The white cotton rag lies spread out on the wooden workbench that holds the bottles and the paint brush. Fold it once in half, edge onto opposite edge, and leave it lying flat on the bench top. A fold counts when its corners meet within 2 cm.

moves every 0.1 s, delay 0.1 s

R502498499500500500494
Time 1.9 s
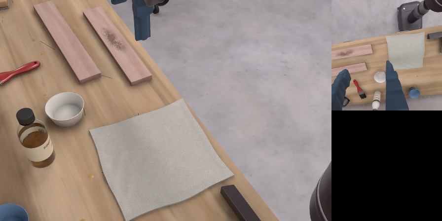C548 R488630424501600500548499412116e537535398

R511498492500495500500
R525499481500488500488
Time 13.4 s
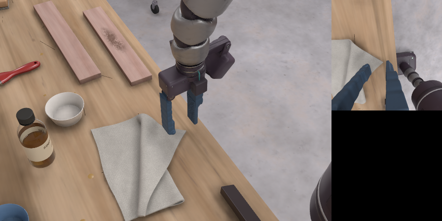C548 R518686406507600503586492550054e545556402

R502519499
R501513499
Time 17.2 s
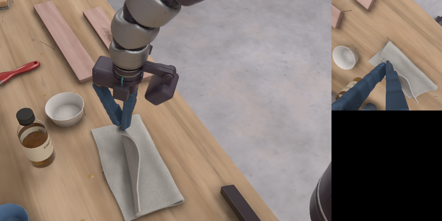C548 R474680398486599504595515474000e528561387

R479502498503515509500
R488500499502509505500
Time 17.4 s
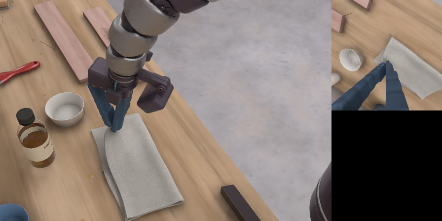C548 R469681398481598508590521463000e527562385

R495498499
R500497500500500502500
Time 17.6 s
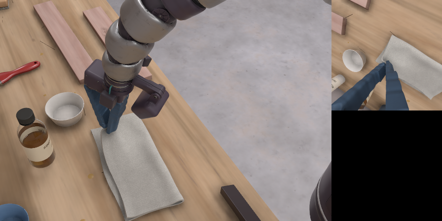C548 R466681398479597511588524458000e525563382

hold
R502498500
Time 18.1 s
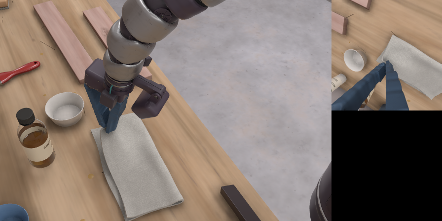C548 R466681398478597511588525459000e526563382

R502498499
hold
hold
R502498500
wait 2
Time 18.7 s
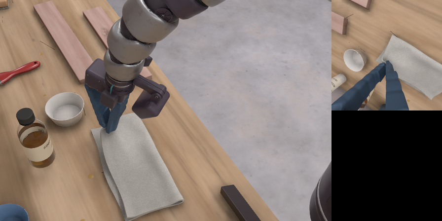C548 R466681398478597511588525459000e526563383

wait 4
R500498499
R499500498
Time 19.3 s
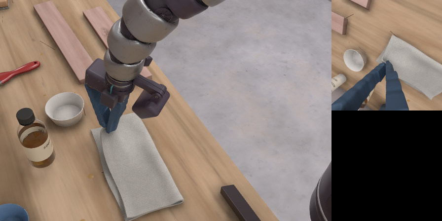C548 R466681398478597511588525459000e526562383

R499507498
R498514498
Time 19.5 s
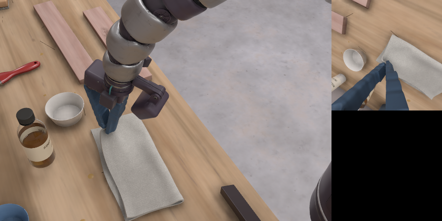C548 R466682398478597511588525459000e525563382

R498517498
R499515499500500501516
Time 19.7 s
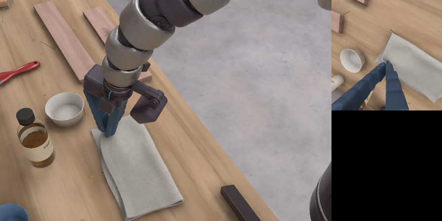C548 R465686397478597511588524459000e524566382

R501507500
R501500500500500501527
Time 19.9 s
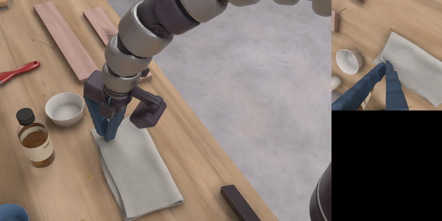C548 R465689397478597510588524459009e523569381

R500494499
R501490499500500500504
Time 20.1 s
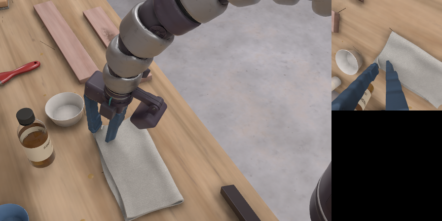C548 R465689397477597511588525459031e523569382

R504475498499500498500
R508459497498500496507
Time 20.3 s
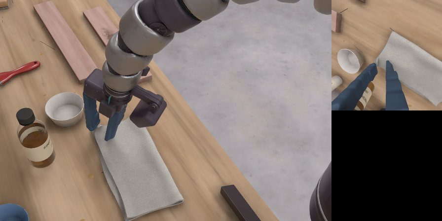C548 R465687397478597510588525459033e523568381

R513451494497500493500
R517452491496500490510
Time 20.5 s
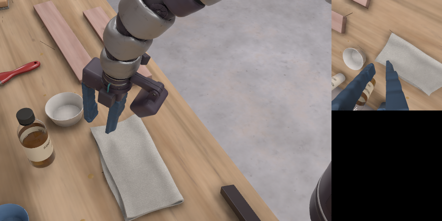C548 R467677396481598509588521458040e525562382

R522461488495501487500
R524471487494500485500
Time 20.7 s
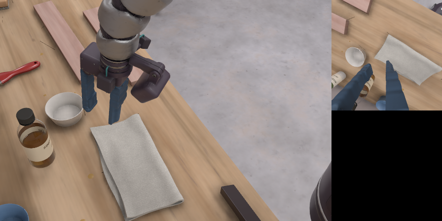C548 R471667394488599505590513458050e528555381

R516482491496500489500
hold
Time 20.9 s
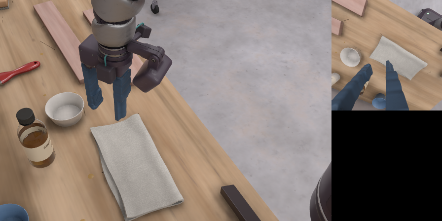C548 R475661392497600500590503457050e527552380

hold
R502499499
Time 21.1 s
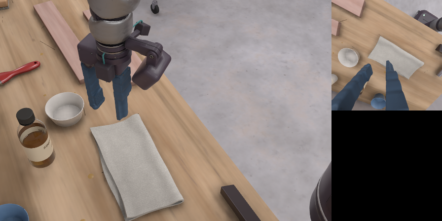C548 R476661391499600500590501457050e526552379

hold
R502498500
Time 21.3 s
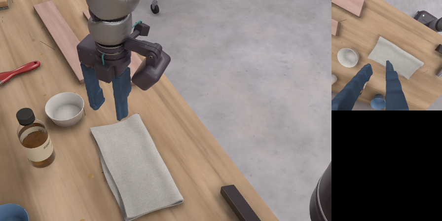C548 R476661391500600500590500457050e526552379

hold
hold
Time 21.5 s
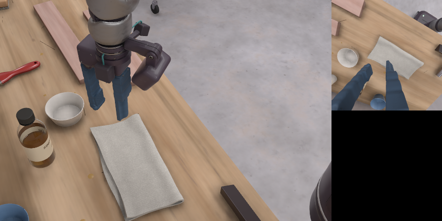C548 R476661391500600500590500457050e526552379

hold
hold
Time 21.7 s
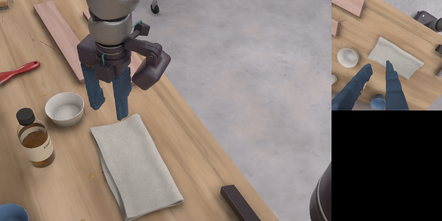C548 R476661391500600500590500457050e526552379

hold
hold
